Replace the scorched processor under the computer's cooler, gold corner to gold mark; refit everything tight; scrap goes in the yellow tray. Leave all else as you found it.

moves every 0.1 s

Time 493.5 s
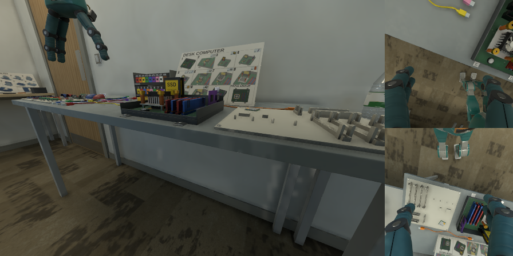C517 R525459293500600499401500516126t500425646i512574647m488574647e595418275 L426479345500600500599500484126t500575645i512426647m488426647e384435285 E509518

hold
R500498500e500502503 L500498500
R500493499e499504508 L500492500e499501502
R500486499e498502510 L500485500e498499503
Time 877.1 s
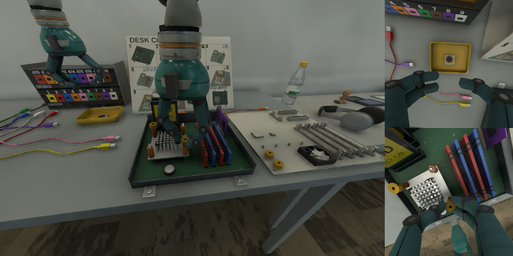C533 R496542302500600500596500473009t500487645i512513646m488514646e569465300 L417527352498600508598500520033t500526630i512476631m488475631e403467273 E492533

R501500500500522500500i500492497
R501500500500542500500
R501500500500552500500
R501500500500555501500t500515494i500491497m500489496e501500500
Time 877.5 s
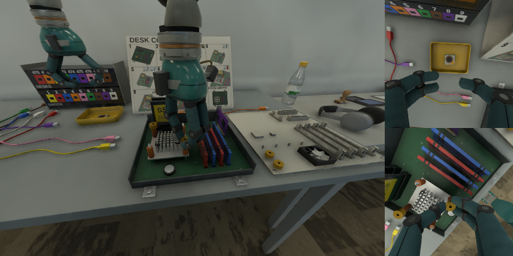C533 R496542302500600500564500423008t500487645i512512646m488513646e569467300 L417527352498600509598500520033t500526630i512476631m488475631e403467273 E492533

R501500500500554501500t500516493i500490496m500487496
R501500500500554500500t500518492i500489496m500486495
R501500500500554500500t500516493i500490496m500487495
R501500499500555501500t500512495i500493497m500490496
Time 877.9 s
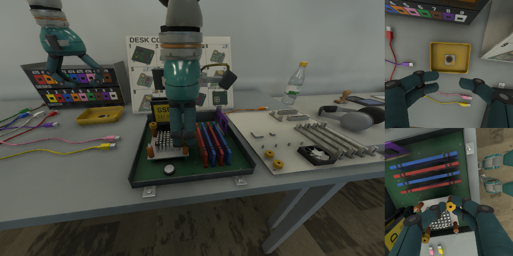C533 R497542303500600500489500401008t500488646i512512646m488513647e570467300 L417527352498600509598500520033t500526630i512476631m488475631e403467273 E492533

R501500499500555501500e502501499
R500500499500554501500
R500500499500554500500
R500500499500554501500
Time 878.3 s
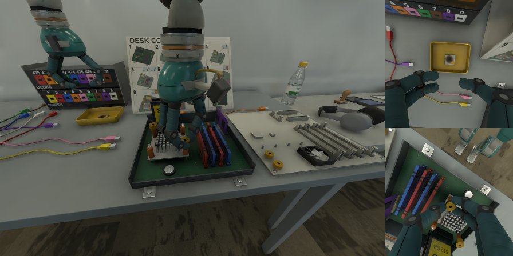C533 R497542302500600500420500439008t500488646i512512646m488513647e570469300 L417527352498600508598500520033t500526630i512476631m488475631e404467273 E492533

R500500499500554501500t500514494i500491497m500489496e501501500
R500500499500554501500t500516493i500490496m500488495
R499500500500554500500t500518491i500489495m500486494
R499500500500554500500t500516493i500490496m500488495
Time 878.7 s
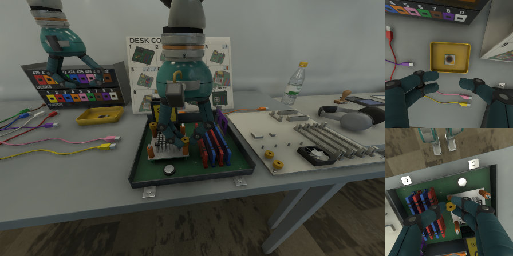C533 R497542302500600500401500514008t500488646i512512646m488513646e571470300 L417527352498600509598500520033t500526630i512476631m488475631e403467273 E492533

R499500500500555501500t500517492i500489496m500486495
R499500500500554501500e501502500
R499500500500554500500
R499500501500554500500i500489495
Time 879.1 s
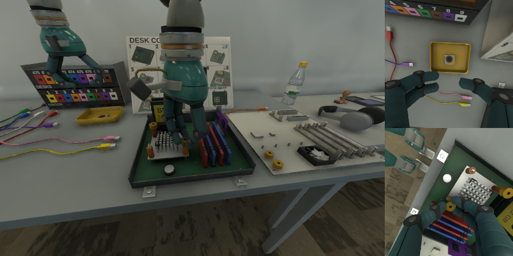C533 R497542301500600499442501581008t500488646i512512646m488513647e571472300 L417527352498600509598500520033t500526630i512476631m488475631e403467273 E492533

R499500501501554501500
R499500501501555501500e500503500
R499500501500555500500
R500500501500554500500
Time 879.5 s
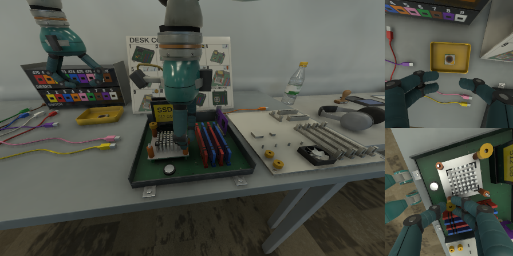C533 R496542301500600500518500598008t500488646i512512646m488513647e571473299 L417527352498600509598500520033t500526630i512476631m488475631e403467273 E492533

R500500501500554501500
R500500501500554501500e500503499
R500500502500554500500
R500500501500551500500t500513494i500492497m500490496
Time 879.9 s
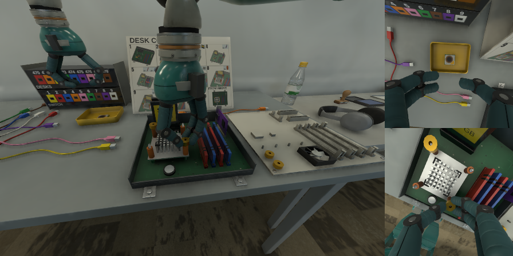C533 R496542302500600500583500556008t500488646i512512646m488513647e570476299 L417527352498600509598500520033t500526630i512476631m488475631e403467273 E492533

R501500501500532500500t500505498i500497499m500496499
R501500500500508500500t500499500i500501500m500501500
R501500500500480500500t500498500i500502500m500502500
R501500499500458500500t500498500i500504500m500503500
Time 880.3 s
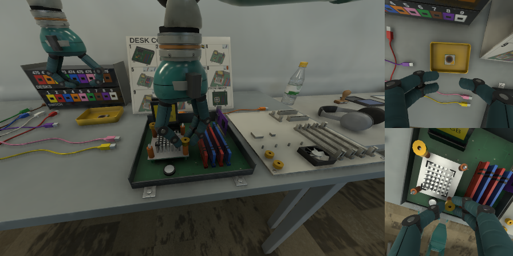C533 R496542302500600500581500558013t500484646i512514646m488514647e571477299 L417527352498600509598500520033t500526630i512476631m488475631e403467273 E492533

R501500499500447499500t500497500i500504500m500505500e500492501
R501500499500445499500t500496499i500505500m500505500
R501500500500446500500t500496499i500503500m500503499
R501500500500446500500t500498499
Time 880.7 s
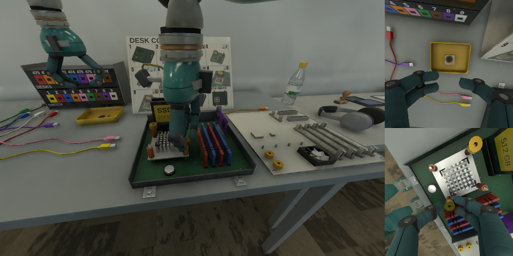C533 R497542301500600500524500597021t500481646i512518646m488519647e571474299 L417527352498600509598500520033t500526630i512476631m488475631e404467273 E492533

R501500500500446500500
R501500500500446499500m500499500e500493501
R501500500500446499500
R500500501500446500500
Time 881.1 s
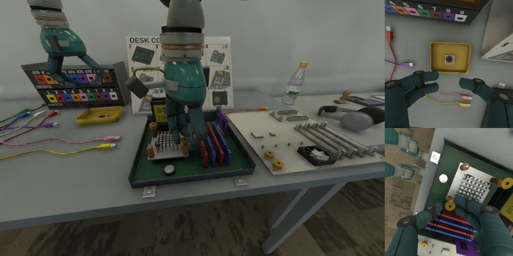C533 R497542301500600500447500585022t500480645i512519646m488519646e571472299 L417527352498600508598500520033t500526630i512476631m488475631e403467273 E492533

R501500501500446500500
R501500501500446499500e499494501
R500500501500446499500
R500500501500446499500
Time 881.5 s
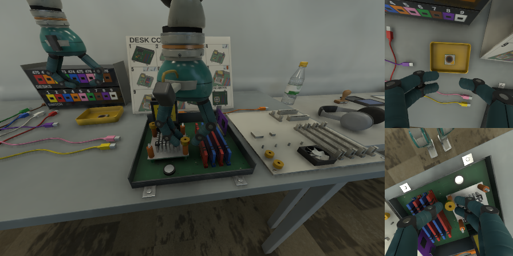C533 R497542302500600500401500512021t500480645i512519646m488518646e571470300 L417527352498600508598500520033t500526630i512476631m488475631e403467273 E492533

R500500501500446499500
R500500501500445499500
R499500501500446500500e498494500
R499500501500446500500
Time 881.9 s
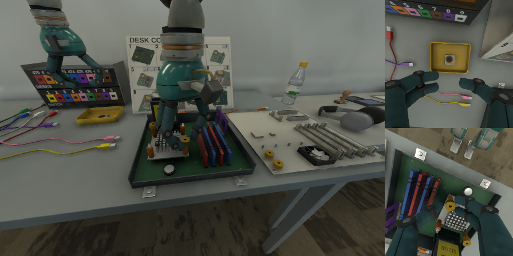C533 R497542302500600500417500445021t500480645i512519646m488518646e570469300 L417527352498600509598500520033t500526630i512476631m488475631e403467273 E492533

R499499501500446499500
R499500500500446499500
R499500500500445499500
R499500500500445499500
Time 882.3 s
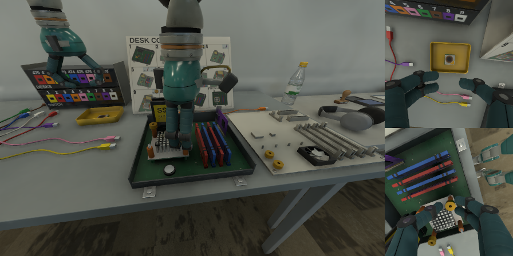C533 R497542303500600500492500400021t500480645i512519646m488518646e570468300 L417527352498600508598500520033t500526630i512476631m488475631e403467273 E492533

R499500500500446499500e498495500
R499500500500446500500
R499500500500445500500
R500501499500446499500
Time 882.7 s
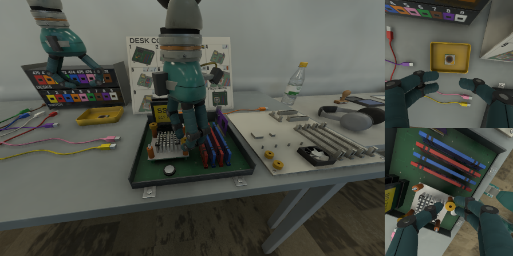C533 R496542302500600500558500419021t500480645i512519646m488518646e569467300 L417527352498600509598500520033t500526630i512476631m488475631e404467273 E492533

R499500499500446499500
R499499499500450499500t500503500i500497500m500497500e498495501
R500500499500469500500t500504500i500496500m500496500
R500500500500489500500m500496500
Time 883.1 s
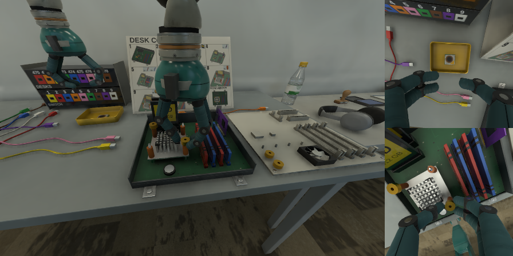C533 R496542302500600500596500473016t500483645i512516646m488515646e569465300 L417527352498600508598500520033t500526630i512476631m488475631e403467273 E492533

Rt500504500i500496500m500496500
Rt500504500i500496500m500496500
Ri500496500m500501500
Rt500501500i500499500m500499499
Rt500506497i500496498m500493497
Rt500511495i500491496m500488496
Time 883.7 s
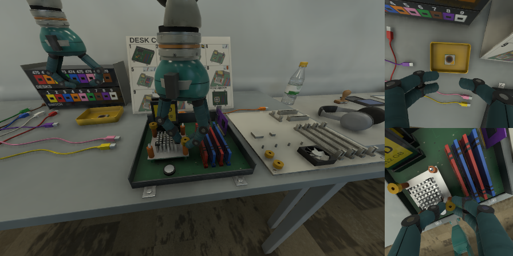C533 R496542302500600500596500474010t500486645i512513646m488514646e569465300 L417527352498600509598500520033t500526630i512476631m488475631e403467273 E492533

R500500500500504500500t500512495i500490496
R500500500500522500500
R501500501500542501500
R501500501500551501500i500492497
